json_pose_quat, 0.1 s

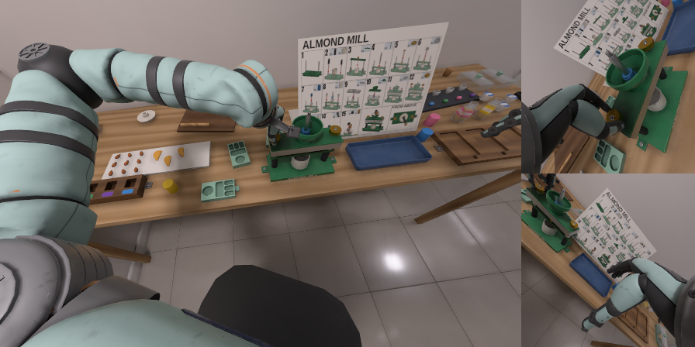R 443 -293 241, 0 0 -100, 92 39 0, 81, tips 13 -10 103, 20 88 104, 5 89 105. L 488 101 142, 1 0 -100, -100 7 -1, 12, tips 18 -22 104, 12 -55 105, 6 -37 53. Base. Head 17 46. Camera 172 23 469, 51 21 -84, 29 -96 -6
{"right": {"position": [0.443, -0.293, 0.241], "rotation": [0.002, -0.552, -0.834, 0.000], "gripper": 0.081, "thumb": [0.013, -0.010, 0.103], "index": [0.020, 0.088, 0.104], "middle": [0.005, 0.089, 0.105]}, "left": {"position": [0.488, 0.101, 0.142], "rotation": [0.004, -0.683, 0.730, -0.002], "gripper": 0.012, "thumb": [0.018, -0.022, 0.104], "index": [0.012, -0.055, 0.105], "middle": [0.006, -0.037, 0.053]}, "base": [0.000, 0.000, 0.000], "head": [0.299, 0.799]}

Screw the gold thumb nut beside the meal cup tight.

{"right": {"thumb": [0.013, -0.010, 0.104]}, "left": {"rotation": [0.004, -0.677, 0.736, -0.002], "gripper": 0.000, "thumb": [0.010, -0.051, 0.092], "index": [0.018, -0.025, 0.091]}}
